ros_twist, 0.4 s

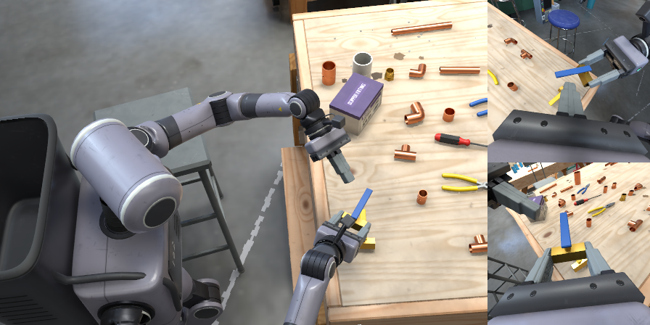R 563 41 174, 51 72 -47, 81 -58 -1, 60. L 566 143 221, 41 -71 -57, -87 -49 0, 0. Camera 370 -696 1471, -3 59 -80, 99 -8 -10

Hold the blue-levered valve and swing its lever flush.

right_twist: {linear: {x: 0.000, y: 0.000, z: 0.000}, angular: {x: 0.00, y: 0.00, z: 0.00}}
right_gripper: {position: 0.049}
left_twist: {linear: {x: 0.099, y: -0.094, z: -0.041}, angular: {x: 0.00, y: 0.00, z: 0.00}}
left_gripper: {position: 0.000}
